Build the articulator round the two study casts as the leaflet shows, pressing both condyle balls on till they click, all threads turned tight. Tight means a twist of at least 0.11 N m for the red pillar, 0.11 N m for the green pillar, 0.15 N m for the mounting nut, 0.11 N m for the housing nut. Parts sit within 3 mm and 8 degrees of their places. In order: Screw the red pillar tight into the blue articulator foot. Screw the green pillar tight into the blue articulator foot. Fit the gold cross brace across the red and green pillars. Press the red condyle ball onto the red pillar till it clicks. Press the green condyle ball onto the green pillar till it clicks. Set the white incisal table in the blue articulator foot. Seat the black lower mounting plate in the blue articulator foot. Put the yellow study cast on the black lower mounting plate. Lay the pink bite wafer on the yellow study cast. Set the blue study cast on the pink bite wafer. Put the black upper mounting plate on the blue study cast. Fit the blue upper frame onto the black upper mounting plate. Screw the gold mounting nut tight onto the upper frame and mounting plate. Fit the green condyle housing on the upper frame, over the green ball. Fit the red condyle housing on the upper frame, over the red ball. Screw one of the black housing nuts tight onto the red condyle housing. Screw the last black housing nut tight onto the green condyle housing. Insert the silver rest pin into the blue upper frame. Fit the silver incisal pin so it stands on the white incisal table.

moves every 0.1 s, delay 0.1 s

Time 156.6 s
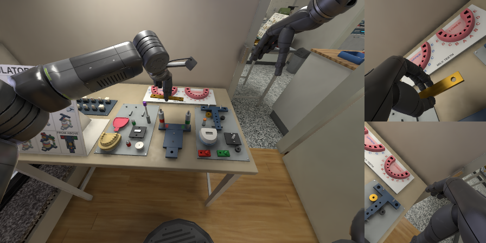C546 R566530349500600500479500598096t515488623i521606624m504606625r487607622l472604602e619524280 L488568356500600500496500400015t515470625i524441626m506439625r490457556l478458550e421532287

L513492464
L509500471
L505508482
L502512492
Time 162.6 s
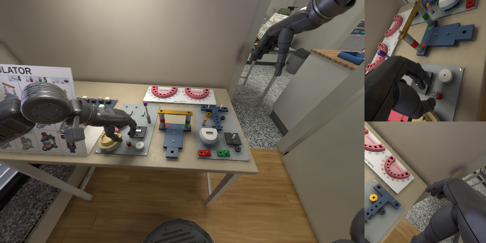C546 R566530350500600500479500598096t515488623i521606624m504606625r487607622l472604602e619524281 L451587316500600500425500434023t515473624i524434625m506434625r490460566l478461560e375551249

hold
hold
L499505499
L500511499
L500514499
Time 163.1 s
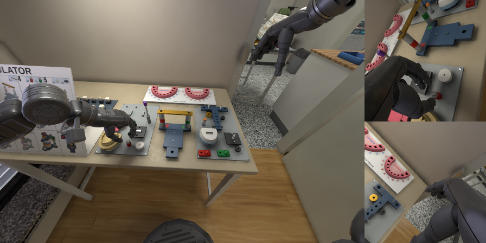C546 R566530350500600500479500598096t515488623i521606624m504606625r487607622l472604602e619524281 L451587316500600500425500433023t515473624i524434625m506434625r490460566l478461560e375551249

L500513499
L499511499
L499509499
hold
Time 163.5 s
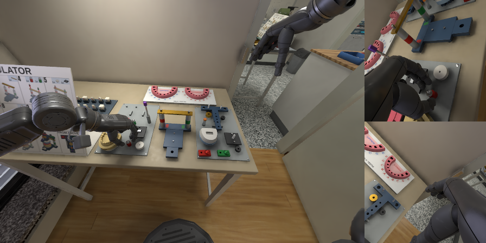C546 R566530350500600500479500598096t515488623i521606624m504606625r487607622l472604602e619524281 L451593316500600500425500433023t515473624i524434625m506434625r490460566l478461560e375554249

L500501499
hold
Lt500495500i500503500m500505500
hold
Li500503500m500505500
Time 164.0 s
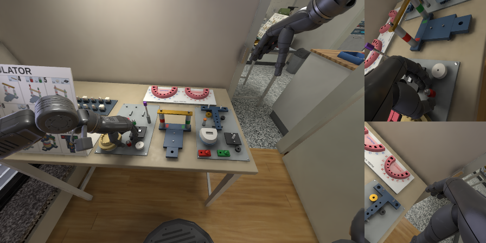C546 R566530350500600500479500598096t515488623i521606624m504606625r487607622l472604602e619524281 L451594316500600500425500433022t515472624i524434625m506435625r490460566l478461560e375554249

Lt500496500i500503500m500505500
Lt500496500i500503500m500505500
Lt500496500i500503500m500505500
Lt500496500i500504500m500505500
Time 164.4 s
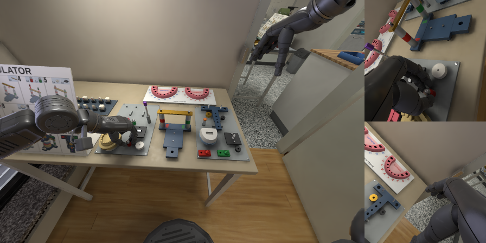C546 R566530350500600500479500598096t515488623i521606624m504606625r487607622l472604602e619524281 L451594316500600500425500433011t515466624i524438625m506442625r490460566l478461560e375554249

Lt500501500m500500499
Li500504500
Li500504500m500499499
Li500504500
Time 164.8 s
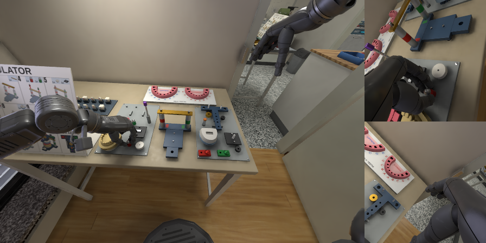C546 R566530350500600500479500598096t515488623i521606624m504606625r487607622l472604602e619524281 L451594316500600500425500433008t515466625i524442625m506443625r490460566l478461560e375554249

Li500504500
Li500505500
Lt500496499i499501500m500501500
Lt501491498i499502499m500503499r500500498l501499498
